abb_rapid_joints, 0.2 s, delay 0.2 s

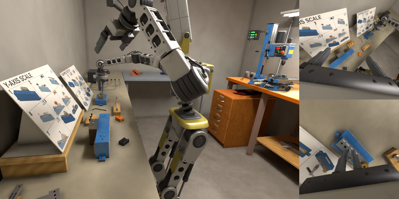R joints 97 63 -112 63 -80 77 120, 480 -512 95, 0 0 -100, -84 53 0, 19. L joints 92 57 -41 105 -71 90 6, 423 189 452, 41 -62 -67, -79 -60 8, 110. Torso joints 449. Base. Camera 449 893 480, -25 -92 -32, -97 24 5
T_ROB_R: MoveAbsJ [96.6,63.5,-111.7,62.6,-79.7,77.4,119.7], vmax, fine, tool0;
T_ROB_R: g_MoveTo 18.7;
T_ROB_L: MoveAbsJ [91.8,57.4,-40.7,105.5,-70.8,89.8,6.3], vmax, fine, tool0;
T_ROB_L: g_MoveTo 110.0;
Set_torso [449.1];
Set_base [0.0,0.0,0.0];

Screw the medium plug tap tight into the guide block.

T_ROB_R: MoveAbsJ [96.2,63.5,-111.2,62.7,-80.2,77.2,67.5], vmax, fine, tool0;
T_ROB_L: MoveAbsJ [91.4,57.6,-40.7,105.8,-70.9,89.6,6.2], vmax, fine, tool0;
Set_torso [451.1];
Set_base [0.0,0.1,0.0];
